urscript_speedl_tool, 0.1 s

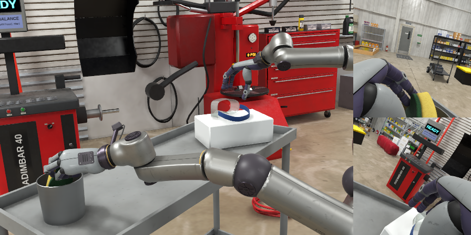R 212 278 1427, -29 95 13, -62 -29 73, 84, tips 16 1 137, 27 101 138, 6 102 138, -16 102 134. L -337 396 978, -58 59 56, 80 29 53, 43, tips 16 -17 137, 25 -77 139, 5 -76 138, -11 -30 86. Camera 1509, -1 25 97, 100 5 0

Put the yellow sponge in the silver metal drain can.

speedl(in_tool([0.000, 0.000, 0.000, 0.00, 0.00, 0.00]), a=5) # right
rq_move(53) # right
set_thumb([0.000, 0.000, 0.000]) # right
set_index([0.000, 0.000, 0.000]) # right
set_middle([0.000, 0.000, 0.000]) # right
set_ring([0.000, 0.000, 0.000]) # right
speedl(in_tool([-0.017, 0.006, 0.003, 0.00, 0.00, 0.00]), a=5) # left
rq_move(188) # left
set_thumb([0.000, 0.000, 0.000]) # left
set_index([0.000, 0.000, 0.000]) # left
set_middle([0.000, 0.000, 0.000]) # left
set_ring([0.000, 0.000, 0.000]) # left
